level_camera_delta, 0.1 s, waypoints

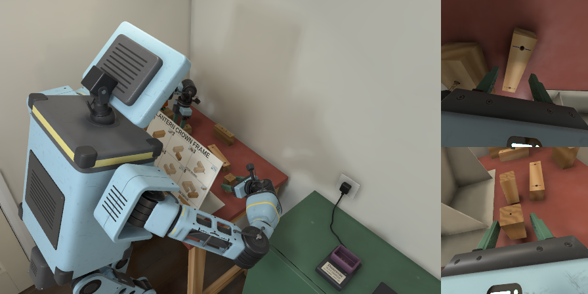R 125 1023 975, -58 50 64, 74 0 67, 64. L -132 1013 1336, -23 96 -12, 47 0 -88, 64. Base. Camera 1072, 5 65 76, 100 -8 0

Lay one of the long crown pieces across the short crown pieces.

R500500500501501499500 L494528496500499500500 B499500500
